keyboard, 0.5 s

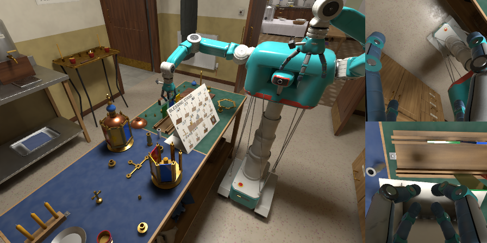R -92 629 1084, -1 100 1, 96 1 26, 24, tips 0 -19 123, 19 0 123, 0 18 123, -19 0 123. L 461 286 702, 0 100 0, -85 0 53, 126, tips 0 73 123, 73 0 123, 0 -73 123, -73 0 123. Base. Camera 1645, 0 60 80, 100 1 0

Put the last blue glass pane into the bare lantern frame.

R> d1 r1 w2 L> d1 r1 w2 B -64 0 -0.7
